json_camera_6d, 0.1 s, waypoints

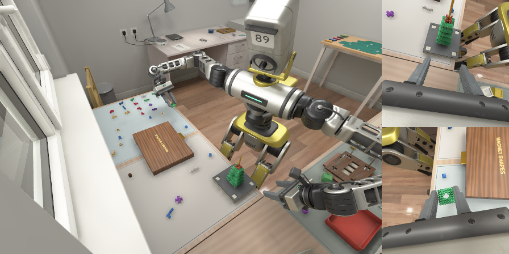R -109 -139 1111, 50 86 10, -70 47 -54, 32. L 289 217 666, -40 15 90, 82 -38 43, 60. Base. Camera 759, 0 -75 -66
{"right": {"position": [-0.109, -0.139, 1.111], "rotation": [0.508, -0.198, -0.839, -0.701, 0.471, -0.536], "gripper": 0.032}, "left": {"position": [0.289, 0.217, 0.666], "rotation": [-0.406, -0.913, -0.025, 0.822, -0.377, 0.427], "gripper": 0.060}, "base": [0.000, 0.000, 0.000]}

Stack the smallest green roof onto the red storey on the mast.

{"right": {"position": [-0.096, -0.132, 1.088], "rotation": [0.546, -0.235, -0.804, -0.633, 0.513, -0.580], "gripper": 0.025}, "left": {"position": [0.289, 0.216, 0.666], "rotation": [-0.409, -0.912, -0.034, 0.815, -0.383, 0.434], "gripper": 0.060}, "base": [0.000, 0.000, 0.001]}
